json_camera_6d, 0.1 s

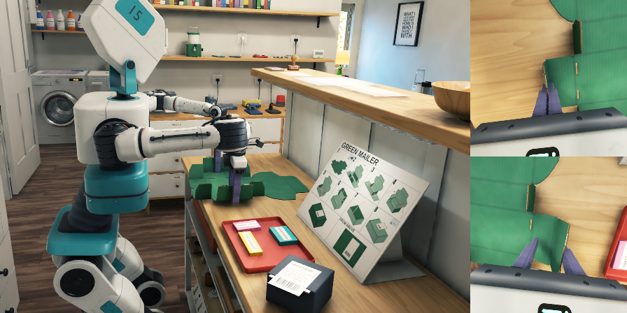R -5 139 1462, -6 91 41, 21 41 -89, 55. L -79 55 1794, -3 95 30, 21 29 -93, 2. Base. Camera 1400, 3 -96 -29
{"right": {"position": [-0.005, 0.139, 1.462], "rotation": [0.977, -0.032, 0.213, 0.207, 0.414, -0.887], "gripper": 0.055}, "left": {"position": [-0.079, 0.055, 1.794], "rotation": [0.977, -0.034, 0.212, 0.212, 0.295, -0.932], "gripper": 0.002}, "base": [0.000, 0.000, 0.000]}

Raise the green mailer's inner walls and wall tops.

{"right": {"position": [-0.004, 0.157, 1.460], "rotation": [0.977, -0.035, 0.211, 0.211, 0.318, -0.924], "gripper": 0.054}, "left": {"position": [-0.079, 0.056, 1.793], "rotation": [0.977, -0.032, 0.211, 0.211, 0.295, -0.932], "gripper": 0.000}, "base": [0.000, 0.000, 0.000]}
